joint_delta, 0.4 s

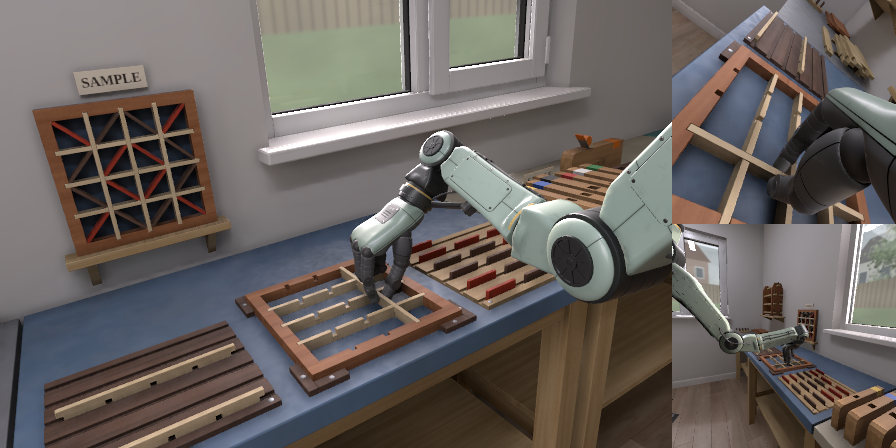R joints 50 29 74 43 -100 -84, 547 -330 20, 9 4 -100, 72 68 9, 0, tips 19 44 149, 22 68 150, 8 54 76, -14 52 67. Torso joints 622. Base. Camera 319 378 449, 36 -86 -37, -93 -36 -9

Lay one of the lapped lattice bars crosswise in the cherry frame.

R500500500500500500505t500494500i499505500m500499501r500500500 B500500500
